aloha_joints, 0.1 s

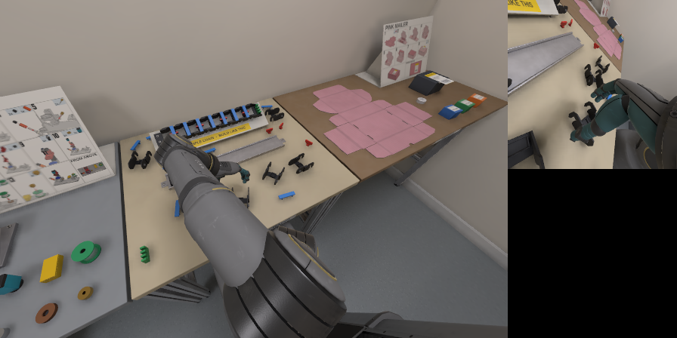R joints 44 -27 63 122 -11 83 111, 313 45 917, 0 0 -100, -8 -100 0, 70, tips 13 -2 105, 17 81 105, 4 80 105. Torso joints 409. Base. Head -27 52. Camera 6 125 1375, 55 -29 -78, -46 -89 0
[0.774, -0.464, 1.099, 2.136, -0.198, 1.445, 1.930, 0.87, 0.013, -0.002, 0.105, 0.017, 0.081, 0.105, 0.004, 0.080, 0.105, 0.409, 0.000, 0.000, 0.000, -0.477, 0.902]

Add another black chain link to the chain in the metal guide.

[0.812, -0.458, 1.092, 2.149, -0.140, 1.564, 2.122, 0.86, 0.013, -0.002, 0.105, 0.017, 0.081, 0.105, 0.004, 0.080, 0.105, 0.409, 0.000, 0.000, 0.000, -0.477, 0.902]
